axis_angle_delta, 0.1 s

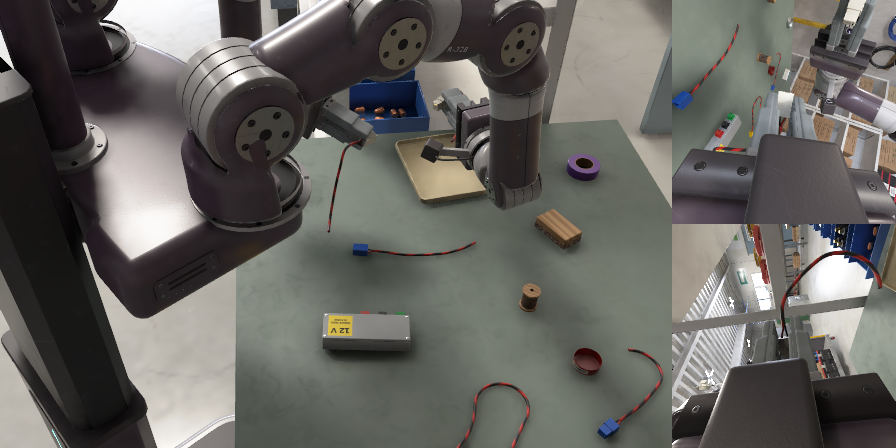R 532 -65 219, 42 91 -5, 3 -7 -100, 15. L 392 -2 186, 37 -87 -32, 13 -30 95, 15. Base. Camera -257 -712 908, 46 55 -69, 76 -65 -1

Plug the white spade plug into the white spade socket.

right position: 0.2 2.4 0.2; rotation: 0.86 0.29 -0.43 3.6; gripper: 0.7
left position: -1.4 1.8 2.1; rotation: -0.91 -0.41 0.08 12.6; gripper: 0.7
